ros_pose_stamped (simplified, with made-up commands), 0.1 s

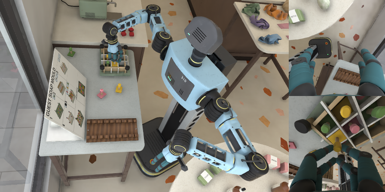R 238 -413 968, -15 23 -96, -88 -47 2, 14, tips 19 -13 130, 19 17 130, -19 3 130, -19 -8 130. L 345 296 1050, 0 0 -100, 100 -5 0, 112, tips 19 66 131, 19 -66 131, -19 -66 131, -19 66 131. Base. Camera 746 455 2031, -40 -42 -81, -85 51 16
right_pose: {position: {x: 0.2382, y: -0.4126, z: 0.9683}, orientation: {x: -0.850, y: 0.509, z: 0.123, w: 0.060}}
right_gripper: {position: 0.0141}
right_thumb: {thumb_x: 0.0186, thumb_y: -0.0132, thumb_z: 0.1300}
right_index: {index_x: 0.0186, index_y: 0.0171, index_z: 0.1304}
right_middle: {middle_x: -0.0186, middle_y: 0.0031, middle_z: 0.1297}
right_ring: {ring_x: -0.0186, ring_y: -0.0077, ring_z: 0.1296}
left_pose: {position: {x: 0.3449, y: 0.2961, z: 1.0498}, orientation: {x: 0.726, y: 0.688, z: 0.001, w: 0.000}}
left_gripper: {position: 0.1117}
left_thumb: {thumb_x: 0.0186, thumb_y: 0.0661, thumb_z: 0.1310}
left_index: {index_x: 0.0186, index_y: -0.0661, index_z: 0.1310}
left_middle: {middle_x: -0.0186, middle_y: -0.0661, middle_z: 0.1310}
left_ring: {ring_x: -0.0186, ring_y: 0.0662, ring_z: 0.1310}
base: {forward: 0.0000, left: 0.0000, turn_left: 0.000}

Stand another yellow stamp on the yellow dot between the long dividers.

right_pose: {position: {x: 0.2383, y: -0.4125, z: 0.9608}, orientation: {x: -0.850, y: 0.509, z: 0.122, w: 0.060}}
right_gripper: {position: 0.0000}
right_thumb: {thumb_x: 0.0186, thumb_y: -0.0016, thumb_z: 0.1253}
right_index: {index_x: 0.0186, index_y: -0.0010, index_z: 0.1237}
right_middle: {middle_x: -0.0186, middle_y: -0.0122, middle_z: 0.1211}
right_ring: {ring_x: -0.0186, ring_y: 0.0088, ring_z: 0.1218}
left_pose: {position: {x: 0.3450, y: 0.2961, z: 1.0497}, orientation: {x: 0.726, y: 0.688, z: 0.001, w: 0.001}}
base: {forward: 0.0001, left: 0.0001, turn_left: 0.001}
